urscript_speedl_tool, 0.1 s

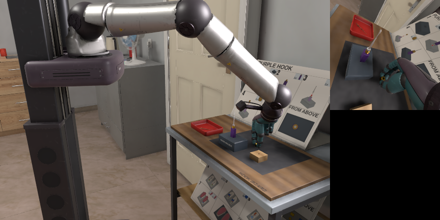R 327 434 893, 0 100 0, 9 -1 100, 7, tips 15 34 124, 24 57 126, 6 56 125, -10 40 64, -21 39 58. Base. Camera 461, -1 32 95, 100 3 0

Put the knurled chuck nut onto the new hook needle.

speedl(in_tool([0.000, 0.000, 0.000, 0.00, 0.00, 0.00]), a=5)
rq_move(255)
set_thumb([0.000, 0.000, 0.000])
set_index([0.000, -0.012, -0.009])
set_middle([0.000, 0.000, 0.000])
set_ring([0.000, 0.000, -0.018])
set_little([0.000, 0.010, -0.017])
set_base([0.000, 0.000, 0.00])
